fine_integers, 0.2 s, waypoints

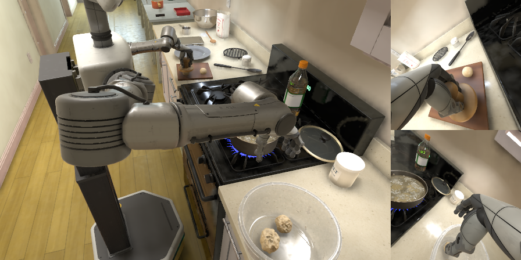R 409 -512 1191, 0 0 -100, 100 -6 0, 77, tips 11 4 134, 25 98 136, 6 98 135, -11 98 131. L 540 471 1017, 0 0 -100, -97 -24 0, 24, tips 15 -28 134, 25 -67 136, 6 -70 136, -11 -62 131. Base. Camera -5 -901 1701, 31 71 -63, 91 -40 0
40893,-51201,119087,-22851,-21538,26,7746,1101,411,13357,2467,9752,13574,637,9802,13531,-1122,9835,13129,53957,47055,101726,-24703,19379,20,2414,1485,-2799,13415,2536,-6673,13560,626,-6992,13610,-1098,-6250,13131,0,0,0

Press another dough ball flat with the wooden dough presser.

40836,-51189,119094,-22855,-21541,12,7692,1119,464,13434,2471,9745,13577,639,9782,13529,-1123,9815,13129,53942,47072,99665,-24714,19414,21,923,1576,-3929,13182,2355,-6090,13311,620,-6441,13378,-1099,-6246,13133,9,-8,0
